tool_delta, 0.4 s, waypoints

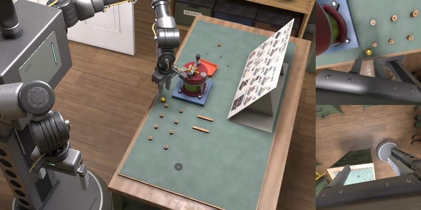R -232 960 570, 0 100 0, -96 0 27, 110. L 48 1331 1238, 0 100 0, -71 0 -71, 32. Base. Camera 1418, 1 76 65, 100 -2 0

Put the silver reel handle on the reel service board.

R500500500 L518470383500499575500 B500500500
